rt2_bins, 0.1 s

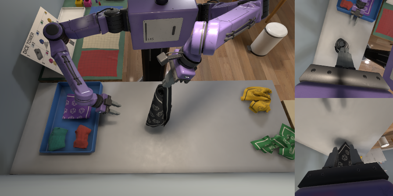R 467 -275 940, 8 61 -79, -99 13 0, 37. L 507 -36 1266, 5 -37 -93, -100 -6 -3, 2. Base. Camera 786 -124 1757, -42 2 -91, 8 100 -1

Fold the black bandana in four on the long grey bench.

0 128 128 128 128 128 128 156 128 128 128 128 128 128 255 128 128 128
